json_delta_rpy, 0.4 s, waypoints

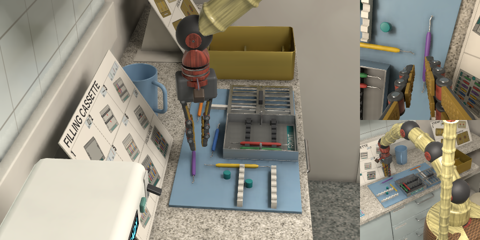R 761 -153 82, -1 0 -100, 100 -3 -1, 17. Camera 934 1060 884, -9 -85 -52, -99 13 -4

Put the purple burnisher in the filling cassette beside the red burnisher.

{"arm": {"position": {"x": 13.2, "y": 3.2, "z": -18.8}, "rotation": {"roll": 0.0, "pitch": -0.4, "yaw": -7.1}}}
